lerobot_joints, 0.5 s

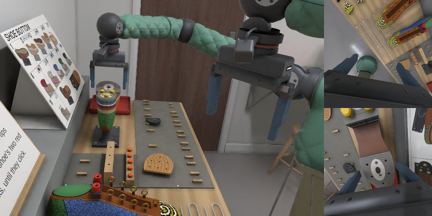R joints 14 101 -7 103 -78 95 -37, 584 -717 164, 0 0 -100, 75 -66 0, 102. L joints 115 14 -91 82 -67 98 -111, 769 -114 318, 0 0 -100, 0 -100 0, 110. Torso joints 529. Camera 1215 81 524, -70 -59 -40, -67 73 10
{"right_j1.pos": 14.3, "right_j2.pos": 100.9, "right_j3.pos": -6.8, "right_j4.pos": 102.9, "right_j5.pos": -78.2, "right_j6.pos": 94.9, "right_j7.pos": -37.4, "right_grip.pos": 92, "left_j1.pos": 114.8, "left_j2.pos": 14.3, "left_j3.pos": -91.0, "left_j4.pos": 82.3, "left_j5.pos": -67.0, "left_j6.pos": 97.9, "left_j7.pos": -110.5, "left_grip.pos": 100, "t1.pos": 528.9}

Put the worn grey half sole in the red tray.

{"right_j1.pos": 14.2, "right_j2.pos": 100.7, "right_j3.pos": -6.7, "right_j4.pos": 102.7, "right_j5.pos": -78.3, "right_j6.pos": 95.0, "right_j7.pos": -37.9, "right_grip.pos": 56, "left_j1.pos": 114.8, "left_j2.pos": 14.3, "left_j3.pos": -91.0, "left_j4.pos": 82.3, "left_j5.pos": -67.0, "left_j6.pos": 97.9, "left_j7.pos": -110.5, "left_grip.pos": 100, "t1.pos": 528.9}
